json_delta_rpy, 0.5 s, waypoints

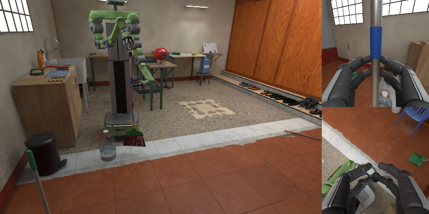R 514 170 1192, 30 35 -89, 77 -64 0, 13, tips 19 -15 146, 18 15 147, -18 15 146, -18 -15 146. L 499 164 831, 52 -86 0, -86 -52 0, 15, tips 19 15 146, 18 -15 146, -18 -15 146, -18 16 146. Base. Camera 2284 194 1347, -91 14 -39, 14 99 2

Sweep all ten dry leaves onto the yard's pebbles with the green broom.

{"right": {"position": {"x": -0.2, "y": 0.0, "z": 0.2}, "grip": 0.00, "thumb": {"thumb_x": 0.0, "thumb_y": 7.8, "thumb_z": 0.0}, "index": {"index_x": 0.0, "index_y": -10.3, "index_z": 0.1}, "middle": {"middle_x": 0.0, "middle_y": -9.3, "middle_z": 0.1}, "ring": {"ring_x": 0.0, "ring_y": 9.3, "ring_z": 0.1}}, "left": {"position": {"x": -0.2, "y": -0.1, "z": 0.6}, "grip": 0.00, "thumb": {"thumb_x": 0.4, "thumb_y": -24.1, "thumb_z": -11.2}, "index": {"index_x": -1.0, "index_y": 37.0, "index_z": -22.0}, "middle": {"middle_x": -1.0, "middle_y": 36.8, "middle_z": -22.8}, "ring": {"ring_x": -1.0, "ring_y": -35.2, "ring_z": -22.0}}, "base": {"forward": 0.0, "left": 0.1, "turn_left": 0.0}}
